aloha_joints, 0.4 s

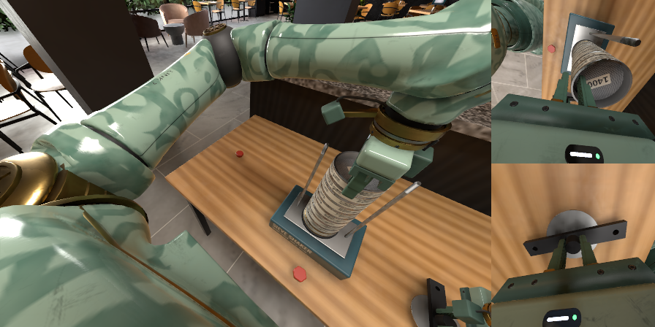R joints 91 60 -112 106 -125 75 112, 447 -327 36, 0 -1 -100, -99 -12 0, 25. L joints 112 15 -82 104 143 -120 41, 417 8 321, 0 -1 -100, 100 0 0, 18. Torso joints 264. Base. Camera 158 50 576, 51 43 -74, 64 -77 0
[1.950, 0.265, -1.433, 1.817, 2.504, -2.091, 0.720, 0.16, 1.595, 1.053, -1.949, 1.843, -2.178, 1.301, 1.956, 0.23, 0.264, 0.000, 0.000, 0.000]

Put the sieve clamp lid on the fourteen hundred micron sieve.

[2.047, 0.313, -1.429, 1.833, 2.613, -2.105, 0.756, 0.53, 1.746, 1.067, -1.958, 1.927, -2.138, 1.430, 1.884, 0.00, 0.263, 0.000, 0.000, 0.000]
